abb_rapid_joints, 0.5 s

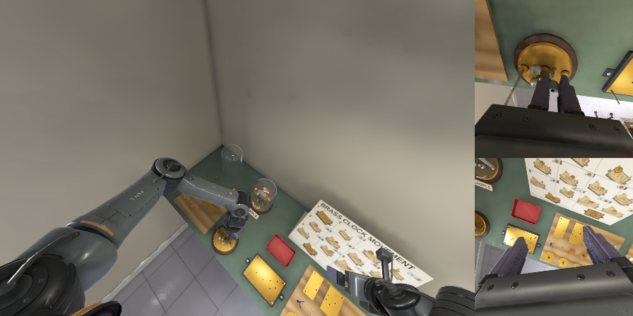R joints 89 62 -101 129 -70 -19 -46, 404 -248 347, 24 9 -97, 35 -94 0, 94. L joints 60 26 -108 86 -65 -16 -43, 336 156 87, -20 5 -98, -21 -98 0, 18. Torso joints 742. Base. Camera 221 40 966, 49 32 -81, 55 -84 0
T_ROB_R: MoveAbsJ [88.6,62.3,-101.1,129.5,-69.8,-19.0,-46.3], vmax, fine, tool0;
T_ROB_R: g_MoveTo 94.0;
T_ROB_L: MoveAbsJ [60.0,26.2,-107.7,85.5,-65.2,-15.9,-42.7], vmax, fine, tool0;
T_ROB_L: g_MoveTo 18.3;
Set_torso [742.0];
Set_base [0.0,0.0,0.0];

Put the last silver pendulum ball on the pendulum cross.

T_ROB_L: MoveAbsJ [59.1,25.8,-108.0,84.0,-64.0,-16.0,-43.8], vmax, fine, tool0;
T_ROB_L: g_MoveTo 0.2;
